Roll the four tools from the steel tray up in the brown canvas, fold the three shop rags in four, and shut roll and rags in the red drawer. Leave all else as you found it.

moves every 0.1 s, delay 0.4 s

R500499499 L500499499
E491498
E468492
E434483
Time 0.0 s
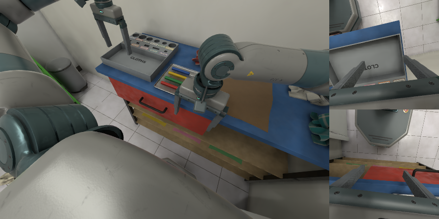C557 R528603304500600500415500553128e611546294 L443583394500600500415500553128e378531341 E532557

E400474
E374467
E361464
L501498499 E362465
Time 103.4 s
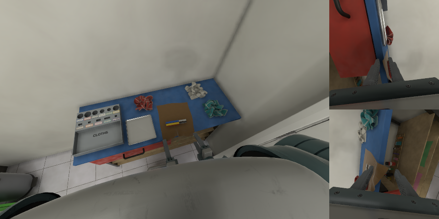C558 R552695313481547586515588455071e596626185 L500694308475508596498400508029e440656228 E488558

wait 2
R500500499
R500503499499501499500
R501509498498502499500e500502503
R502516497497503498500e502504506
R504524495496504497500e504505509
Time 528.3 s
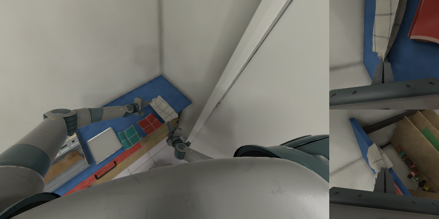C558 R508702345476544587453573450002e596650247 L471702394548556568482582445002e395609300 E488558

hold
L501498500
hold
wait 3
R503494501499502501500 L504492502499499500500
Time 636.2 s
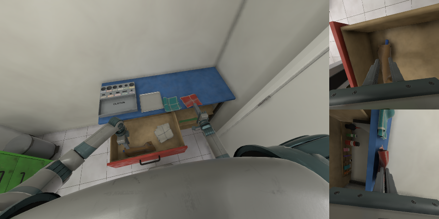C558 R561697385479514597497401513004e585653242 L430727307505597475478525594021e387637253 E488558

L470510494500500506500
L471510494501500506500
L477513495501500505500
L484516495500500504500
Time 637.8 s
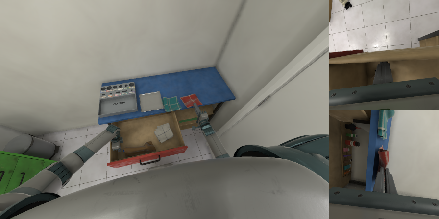C558 R562697385479514597497401513004e585653242 L410746302490596475475522594000e387637251 E488558

L506501500
L507500501
L508499501
L508499501
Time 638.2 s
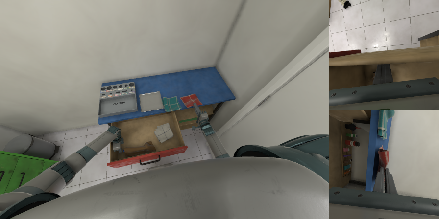C558 R562697385479514597497401513004e585653242 L410749302490596475475522594000e390639252 E488558

L508499501
L508499501
L508500501
L507499500
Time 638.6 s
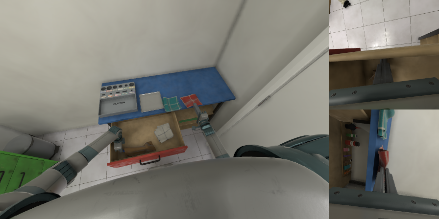C558 R562697385479514597497401513004e585653242 L412750302490596475475522594000e391639253 E488558

L507499500
L507499500
hold
hold
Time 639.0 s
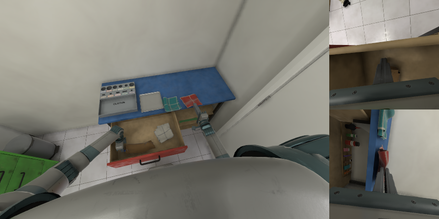C558 R562697385479514597497401513004e585653242 L415750303490596475475522594000e393640253 E488558

hold
hold
L497496499
L495494499
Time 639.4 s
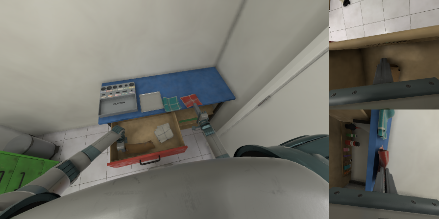C558 R562697385479514597497401513004e585653242 L417750303490596475475522594000e394640254 E488558

L492491498
L491490498499500500510
L493485500499500499509
L497481502500500498505
L500477504
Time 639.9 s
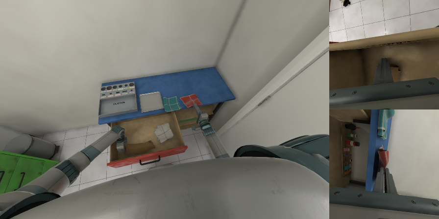C558 R561697385479514597497401513004e585653242 L416749303490596475475522594000e393640254 E488558

L501476504501500498506
L501475504501500498500
L502475504501500498513e487491501
L505474506503500497500
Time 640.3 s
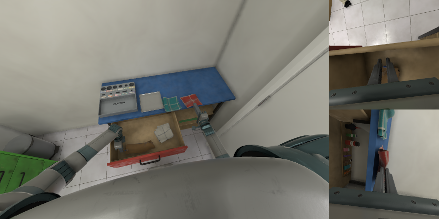C558 R562697385479514597497401513004e585653242 L414744303491596475476522594014e390638253 E488558

L509473508505501497513
L511472510507501497500
L512473510507501497500
L509480507506500498500
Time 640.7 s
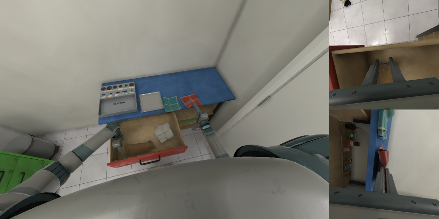C558 R562697385479514597497401513004e585653242 L414737305493597476476522595033e386636252 E488558

L506488504
hold
hold
hold
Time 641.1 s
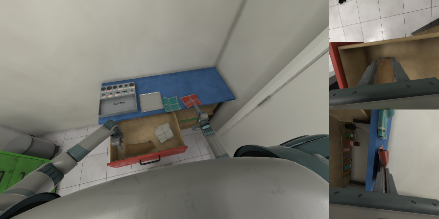C558 R562697385479514597497401513004e585653242 L418729308496598483477516596046e382634250 E488558

L500499499
L502498500501500500500
L511493504505500500500
L523487508510501501500
L533482512514501501500
L537479514516501502500
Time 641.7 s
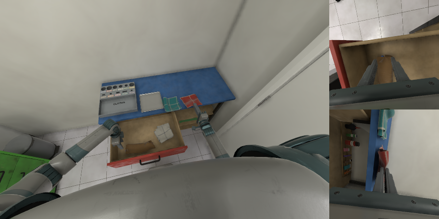C558 R562697385479514597497401513004e585653242 L419727309496599485477514596046e381633249 E488558

L539478514517501501500
L539478514518501501500
L539478515518501501500
L539477515518501501500
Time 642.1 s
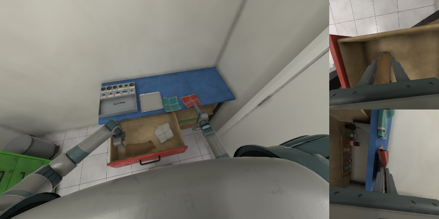C558 R562697385479514597497401513004e585653242 L424724311496600493478506597046e381634248 E488558

L539477515517500502500
L539477515518500502500
L539476515518500502500
L537477513517501501500
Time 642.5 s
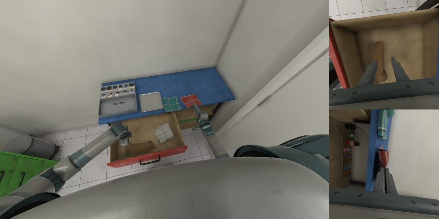C558 R562697385479514597497401513004e585653242 L435718316494599511479488597046e384637245 E488558

L527483509512501501500
L516489506
hold
hold
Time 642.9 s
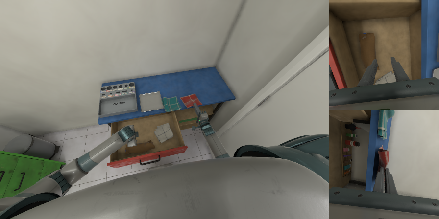C558 R561697385479514597497401513004e585653242 L447711321492595529480470593046e390641244 E488558

hold
hold
Le495497505
Le488491515
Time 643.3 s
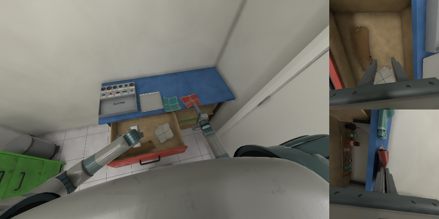C558 R561697385479514597497401513004e584653242 L454707323491592539481460590046e394643244 E488558

Le482484526
Le479479533
Le479477536
Le481476537
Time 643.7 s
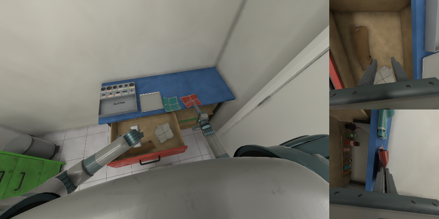C558 R561697385479514597497401513004e584653242 L454707323492592539481460589046e394643244 E488558

Le483475537
Le485473537
Le487473538
Le490472538
